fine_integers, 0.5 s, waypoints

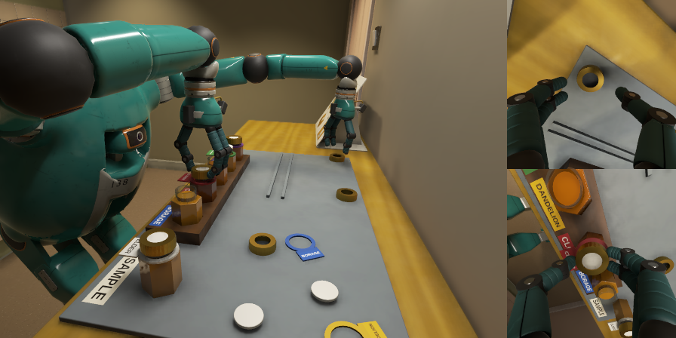R 395 -86 103, -1 -1 -100, 99 -17 0, 41, tips 0 -30 145, 12 28 147, -12 28 146. L 660 348 60, -2 0 -100, 58 -82 -1, 68, tips 0 43 145, 12 -42 147, -12 -42 147. Base. Camera 664 -628 330, -26 90 -36, 96 29 2
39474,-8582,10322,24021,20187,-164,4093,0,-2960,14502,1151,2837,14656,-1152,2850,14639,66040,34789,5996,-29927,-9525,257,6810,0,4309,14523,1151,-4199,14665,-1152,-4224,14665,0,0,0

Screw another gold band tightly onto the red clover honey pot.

39487,-8473,10146,29572,10587,-170,2382,0,40,13302,1151,277,13835,-1152,270,13832,66048,34803,6002,-29927,-9524,257,6869,0,4355,14520,1151,-4259,14658,-1151,-4339,14667,-1,0,0
